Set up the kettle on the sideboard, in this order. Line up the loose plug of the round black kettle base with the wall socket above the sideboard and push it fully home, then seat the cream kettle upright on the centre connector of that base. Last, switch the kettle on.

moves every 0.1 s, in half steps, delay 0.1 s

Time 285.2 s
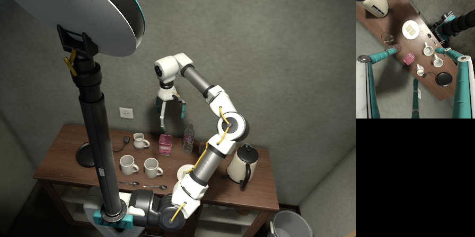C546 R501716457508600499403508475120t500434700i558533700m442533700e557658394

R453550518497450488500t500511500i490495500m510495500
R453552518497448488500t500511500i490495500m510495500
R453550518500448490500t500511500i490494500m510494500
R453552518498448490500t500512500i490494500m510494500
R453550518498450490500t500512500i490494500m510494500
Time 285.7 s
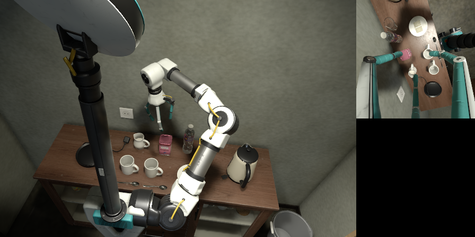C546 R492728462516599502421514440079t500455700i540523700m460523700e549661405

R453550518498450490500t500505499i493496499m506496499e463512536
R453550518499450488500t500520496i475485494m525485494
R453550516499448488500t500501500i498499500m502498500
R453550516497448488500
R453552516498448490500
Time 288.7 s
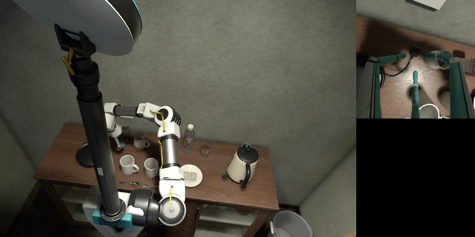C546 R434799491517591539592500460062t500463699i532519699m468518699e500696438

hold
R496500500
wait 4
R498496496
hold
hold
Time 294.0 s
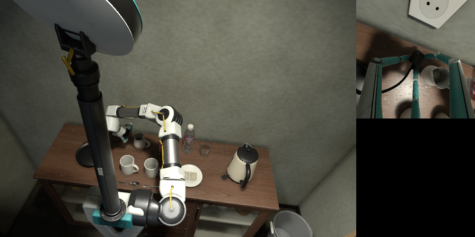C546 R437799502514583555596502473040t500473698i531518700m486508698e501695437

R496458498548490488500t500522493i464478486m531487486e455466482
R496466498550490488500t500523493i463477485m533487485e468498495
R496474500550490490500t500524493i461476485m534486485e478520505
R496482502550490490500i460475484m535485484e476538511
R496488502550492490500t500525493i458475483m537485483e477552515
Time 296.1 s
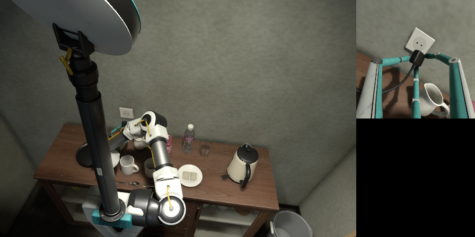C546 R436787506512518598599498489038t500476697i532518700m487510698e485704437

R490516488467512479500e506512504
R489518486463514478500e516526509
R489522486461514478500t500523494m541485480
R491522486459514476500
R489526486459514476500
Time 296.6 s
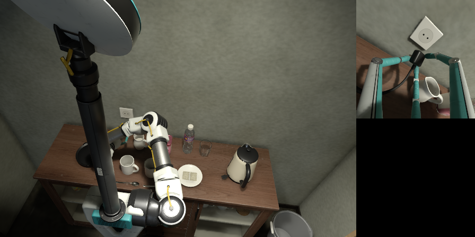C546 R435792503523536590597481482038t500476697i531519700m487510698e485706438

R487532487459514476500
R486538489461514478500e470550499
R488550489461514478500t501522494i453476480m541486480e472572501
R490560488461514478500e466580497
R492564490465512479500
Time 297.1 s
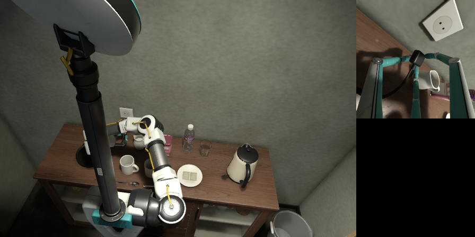C546 R434800500540554574590460481038t500476697i531519700m487510698e481714438

R494560492473510483500
R494550494482506489500t501520494m541487480
R498540496
R498530496
R500522498e498532500
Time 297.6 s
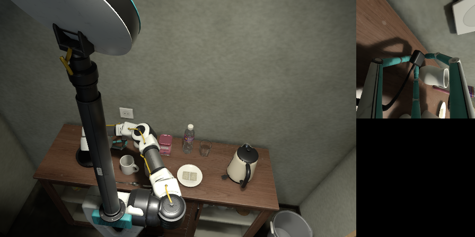C546 R433813498551561560583447484038t500476697i531519700m487509698e474726436

R500514498500500500500
Rt501514496i453479479m540491482
Rt500525491i471480487m522481487
hold
Rt500526491m523481487
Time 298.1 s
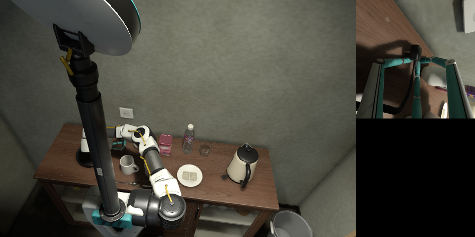C546 R433816498551562560583447484014t500483696i513512694m504504692e474729436

Ri470479486
Rt500518494i481485491m514490493
Rt500517494i491487496m506495499
Rt500516495m506496500
Rt500517494i493488496m507495498
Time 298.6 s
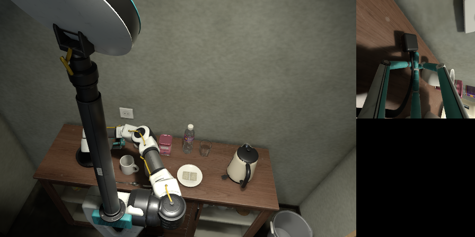C546 R433816498551562560583447484020t500502691i484499686m527485681e474729436

R502496498t500517493i493488495m506495497
Rt500517493i493488495
Ri495488496m502497499
Rt500516493
Ri496488496
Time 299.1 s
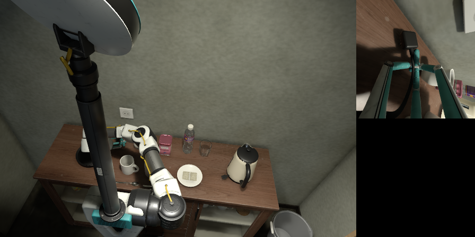C546 R434816498551562560583447484032t500508692i478497685m533483681e474729436

Rt500516492i495488495m502497498
Rt500516492
R500498498500500500500
Ri496488495
Rt500515493m500497499
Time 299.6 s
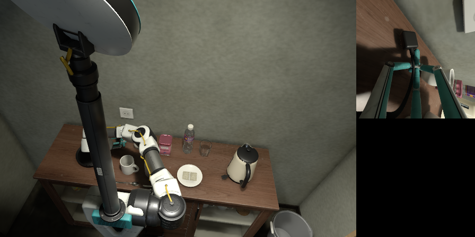C546 R434816498551562560583447484034t500509692i476497685m534483681e474729436

R500498496t500507497i504493501m491502505
R500498494t500495503i518500509m475512514
R500498492t500480507i532508513m458521518
R500496492t500485507i526506512m460520518
R500496492t500485504i521507507m469517512
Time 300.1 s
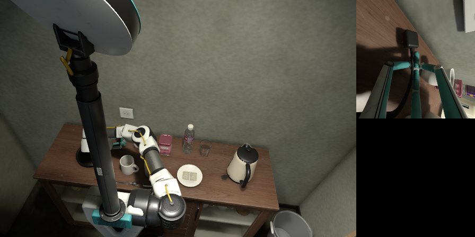C546 R434816498551562560583447484011t500500697i487502692m520489688e474729436

R498498492i507498502m483509507
R498498492t500490500i508499500m488507503
R498498490500500500500t500495500i504499500m497502500
R500498490t500492499i507503500m494504500
R500496490t500496499i503502500m497502500
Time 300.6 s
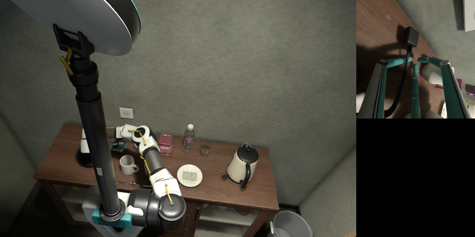C546 R433816496551562560583447484018t500481701i512507699m489506699e474729436

R500494492t500492499i507504500m493504500
R498494492t500496500i504502500
R498494492t500492500i507504500m493504500
R498494490t500495500
R500492490t500492500i506503500m494503500
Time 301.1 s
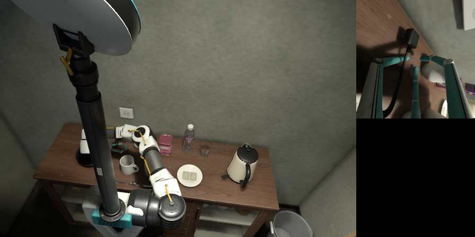C546 R433816495551562560583447483035t500472699i519511700m481511700e474729436

R500494490t500494500i504502500
R500494492t500493500i505503500m495503500
R498494492t500494500i504503500m496503500
R498494490t500493500i504503500m496503500
R498494490t500493500i504502500m496502500
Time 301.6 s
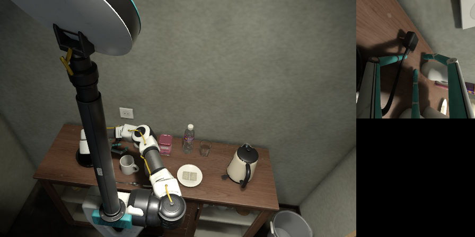C546 R433814494551562560583447483053t500464699i527516700m473516700e474728436

R498494492t500493500i504502500m496502500
R500494496
Rt500496501
R498494498t500498501
R496488498t500500501
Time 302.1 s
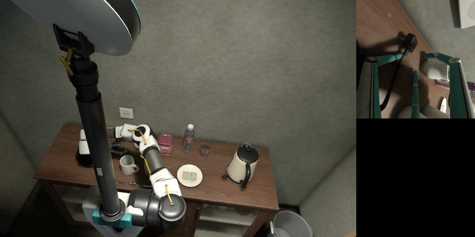C546 R433814493551562559583447484064t500458699i532519700m468519700e474727436

R492478496
R488458493498498502500t500502500
R484444491494496504500t500503500
R486438495489492512500t500503500
R490442502481488519500t500503500
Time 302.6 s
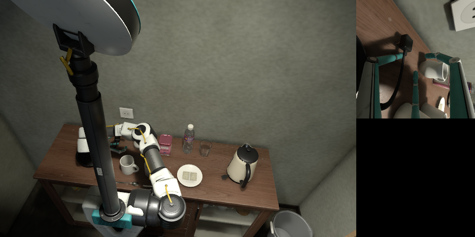C546 R431808492550564559584448486063t500460700i532519700m468519700e476722437

R496450508477484527500t500503500
R499456512473480529500
R501462514471478531500t500502500
R501466516469478533500t500502499
R501468516469478533500
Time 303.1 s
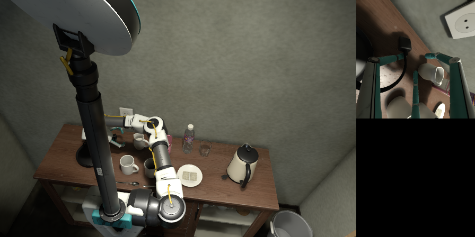C546 R429801493533579552592460502061t500463700i532519700m468519700e489717440

R503470518469478533500
R503472518471478533500
R503474518473478531500t500499500
R501478516475482529500
R501482514479484525500
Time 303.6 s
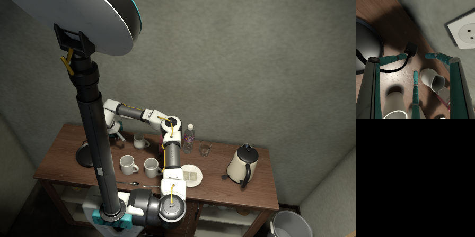C546 R427796496504593536596487524061t500464699i532519700m468519700e509719442

R500486510485488519500
R500490506489492512500
hold
hold
hold
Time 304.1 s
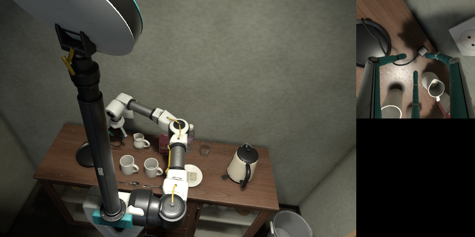C546 R427794497492596526595500531061t500463699i532519700m468519700e514721442

hold
hold
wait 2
R496500498
hold
hold
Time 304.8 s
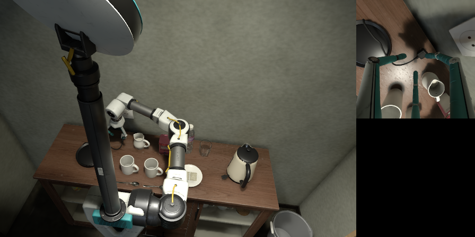C546 R427794497492596526595500531061t500463699i532519700m468519700e514722442

hold
hold
R500500498500502502500
R506502500500504506500
R514504501501508512500
R524508505499514518500
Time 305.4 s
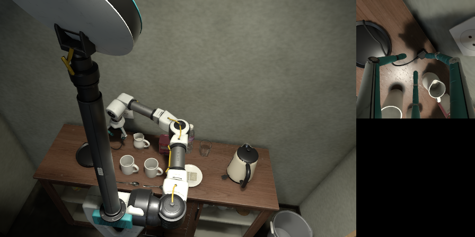C546 R427794498490596526596501529061t500463699i532519700m468519700e515722442

R532512507499518526500
R540516508499522530500
R540516508499522532500
R536516506499520528500
R526510505499516522500
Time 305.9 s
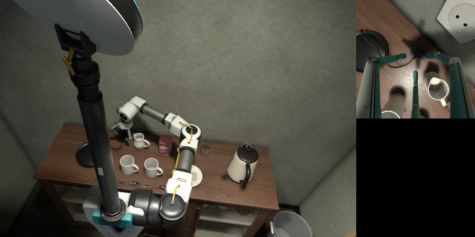C546 R433797499477593528597519517061t500463699i532519700m468519700e528728440

R516506503499512514500
R508504502
R502502498500502504500
hold
R498498498
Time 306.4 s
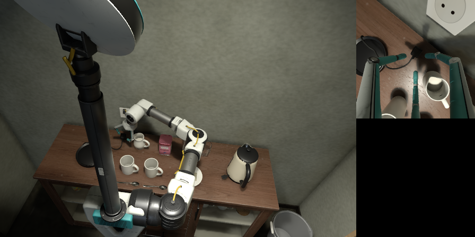C546 R436799500471591529596528511061t500463699i532519700m468519700e536732437

hold
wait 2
R496504502i499499500m501499500
R492512506498502498500m501500500
R487528515496502498500
R483540523494504496500
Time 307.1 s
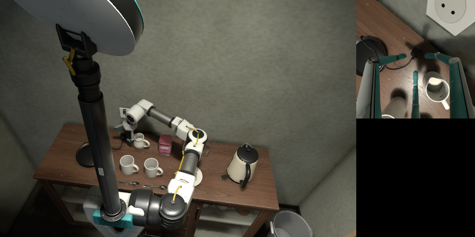C546 R435800501471591529596527510060t500463699i531518700m469518700e534733438

R481548529494504496500
R479550529494504496500
R481546525
R485540519
R489532514
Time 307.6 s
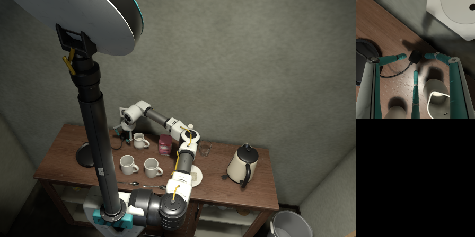C546 R432808506473593525596526507060t500463699i531518700m469519700e527737439

R492524510
R494514506
hold
hold
Rt500502501i497499500m502498500
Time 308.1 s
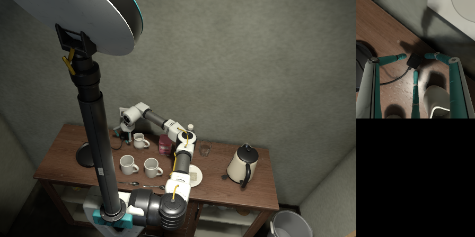C546 R431814508473593525596526507060t500463699i531518700m469519700e524739440

Rt500504501i495497500m504497500
Rt500505500m504497500
Rt500506500i495497500m505497500
Rt500506500i495497500m505497500
Rt500505500i495497500m505497500
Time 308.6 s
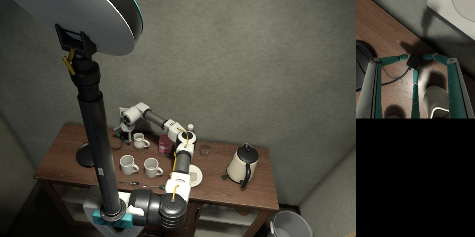C546 R431814508473593525596526507047t500470700i526515700m474515700e524739440

Rt500502499i498499499m502499499
Rt500507498i490495497m510495497
Rt500514496i482490494m518490494
Rt500517495i477487492m523487492
Rm522488493
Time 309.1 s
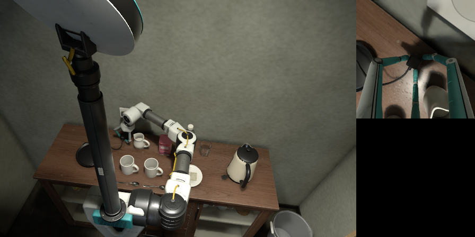C546 R431814508473593525596526507043t500473699i525514699m475514699e524739440

hold
hold
R498488498502500500500t500523493i467482487m533482487
R498474496504500500500t500530490i458477481m541478482
R498450496510502498500i458477481m542477482
R498430494516504495500t500529490m542477481
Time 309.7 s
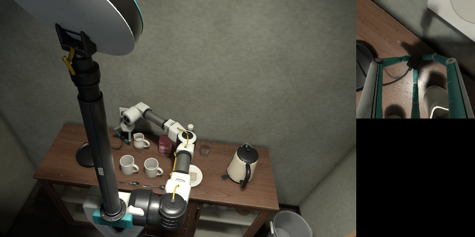C546 R431812508473593527596526507040t500476698i523513699m476514699e525738440

R500422490526508493500i458477481
R501426486536510490500
R503436484544512490500
R503444484546512490500
R503450484548514488500
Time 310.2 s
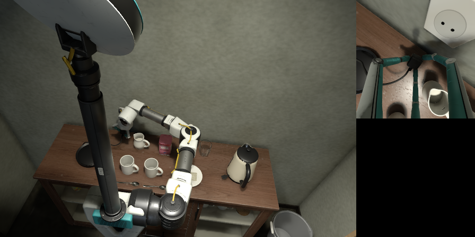C546 R432799508479587544598520506039t500476698i523513699m476514699e528728440

R503456484548514488500t500528490i457477480m543478481
R501462484548514488500
R501468486548514488500
R501474486550514488500
R501480488550514490500
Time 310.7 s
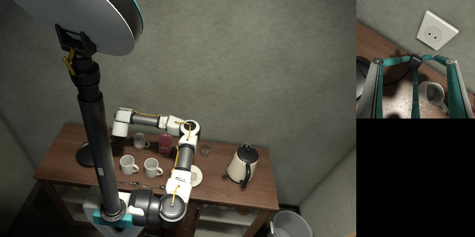C546 R434790507491569572599511502039t500477698i523514699m476514699e526720440

R501488486550514490500
R501494488550514490500e438500509
R501500488548514488500t500527491i457478480m544479481e418484507
R502502490548514488500e400472504
R502502490544512488500e398470500
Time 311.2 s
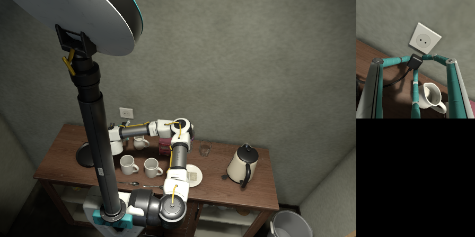C546 R436786506503542591600504495039t500477698i523514699m476514699e515719442

R502502492538510490500e404478496
R502502494530508493500e424484495
R502500496520506495500e442490494
R500498496512504497500
R500498498
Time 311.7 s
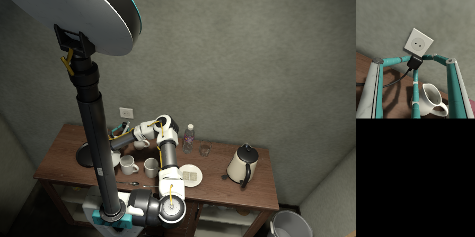C546 R437786506511518598599500489039t500477698i523514699m476514699e498714441

Ri456479480m544480480
hold
hold
R496492504
R495484512
R489472528502502500500m545481480
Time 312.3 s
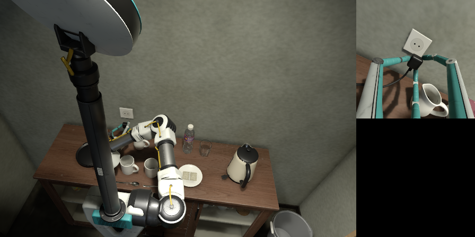C546 R437785506512516598599500488039t500477698i523514699m476514699e496714441

R488462539
R488464547502502500500
R492472546
R498484540
R501492530
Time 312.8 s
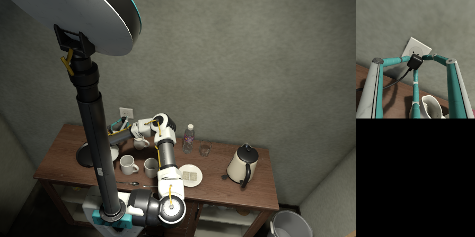C546 R435780513513515598599501487039t500477698i523514699m476514699e495712441

R501496524t500525492i455479479m546481480
R501496520
R501498520
R503496522
R503496522m545482481
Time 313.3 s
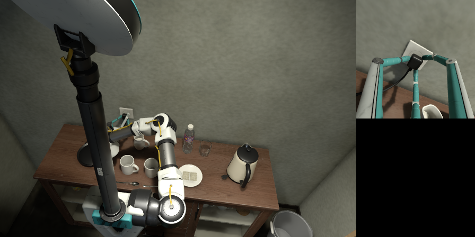C546 R435779519513515598599501487039t500477698i523514699m476515699e496712441

R505496528
R505496532
R505496532
R506496538
R508496542t500528490i460475481m541475482
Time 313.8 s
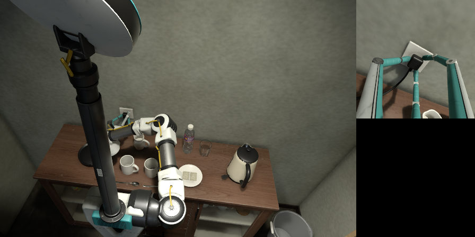C546 R435779522513515598599501487039t500478697i523515699m476515699e497712441

R508496544
R508496542
hold
hold
hold
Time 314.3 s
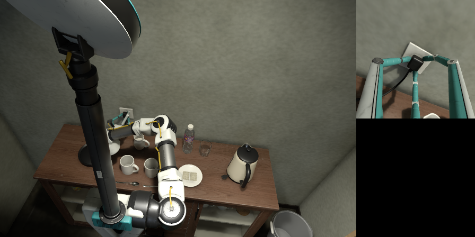C546 R435779523513515598599500487038t500479696i521516697m475513699e496713441

R509498532
R509498524
R506498512
R506498502
R504498496
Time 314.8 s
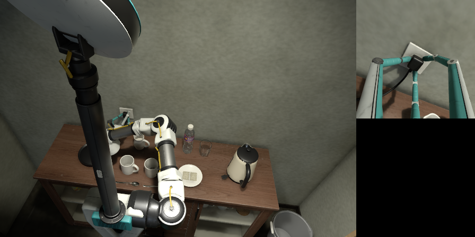C546 R435779523513514598599500487038t500479696i522516697m475512699e496713441

R504496490
R504496490
hold
hold
hold
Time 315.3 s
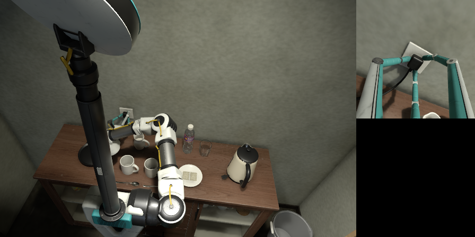C546 R435779523512515598599500487038t500478697i523515698m476512699e497712441

R502496496t500521493i469482488m531484488
R502498498t500507498i489494497m511494497
Rt500499500i500501500m499500500
R502498496
R501496488i501500500m500501500
R499492476t500501500
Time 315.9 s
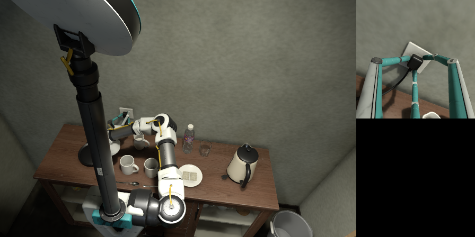C546 R436779522513515598599500487043t500475697i525516699m473512699e497712441

R494484452500504502500t500498500i503502500m498502500
R491474430498506506500t500488501i509505501m491507500e480470493
R487462418495514512500t500479501i514507500m486511499e465454487
R484452417493524520500t500478502i516508501m485511500e463454488
R483446421489532526500t500482501i516509500m486509500e455452484
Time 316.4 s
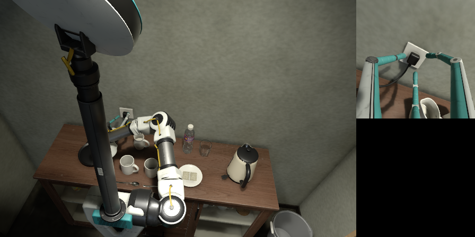C546 R435774510518518597598506481080t500453699i539523699m459523699e493706439

R483444425487536531500t500485500i516509500m487508500e459460486
R483444429487538533500t500484500i515509500m486508500e465472487
R483446433487538535500t500484500i515509500m486508500e469474487
R483452435487538535500t500483500i515508500m486508500e469472485
R485454439487538535500t500484500i515508500m485508500e469462481
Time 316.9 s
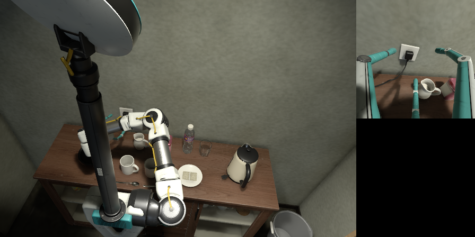C546 R433765497534531589588523459129t500429699i562536700m439535700e487700437

R483458439487538533500t500487500i511506500m488507500e465458477
R486462443487538533500e465446471
R486464445487538533500e467444469
R486464445487538535500e473440467
R486466445487538535500e481444469
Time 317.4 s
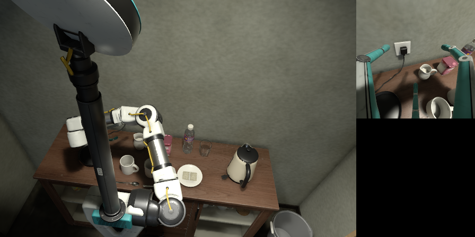C546 R431758483547549573565538433161t500413699i575543700m425543700e479688431

R488468446487538535500e485448471
R488470446487538535500e493458476
R490468448485538535500e499458478
R490470448485538535500e507470486
R490470448485538535500e511470488
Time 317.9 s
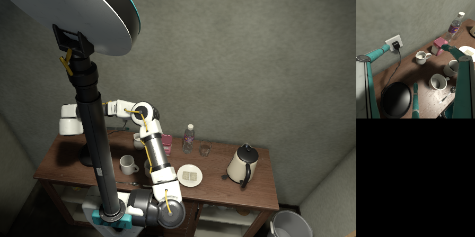C546 R429754473550565557538543418161t500413699i575543700m425543700e477680426

R490472448487538535500e514474489
R492470448487538535500e522474491
R492470448487536533500e526470489
R494472450487536533500e530474493
R494474454487532531500e532480497
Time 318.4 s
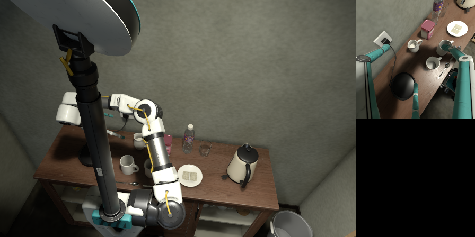C546 R427750462545581538505540409161t500413699i575543700m425543700e481674424

R494478460489528526500
R497482470491522520500
R497488478495516514500
hold
hold
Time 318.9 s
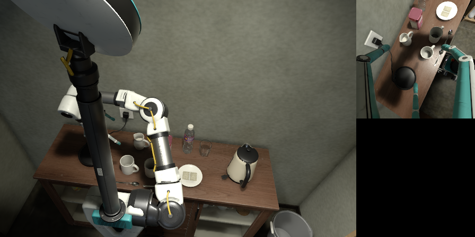C546 R426747454537589526484534407161t500413699i575543700m425543700e487671423

hold
hold
hold
B500495500
B499482500
B498467500
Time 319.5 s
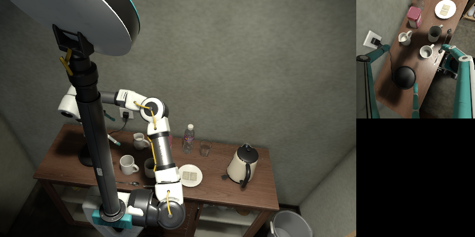C546 R426747454537589525483533407161t500413699i575543700m425543700e488671424

B497458500
B497458500
B498468501
B499486501
hold
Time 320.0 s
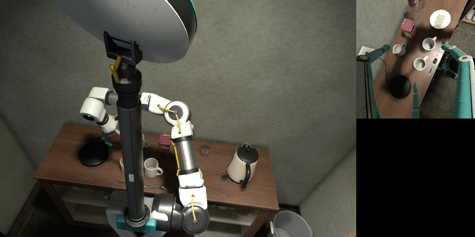C546 R450746450535590525482533407161t500413699i575543700m425543700e508671420

hold
hold
hold
hold
R514494497
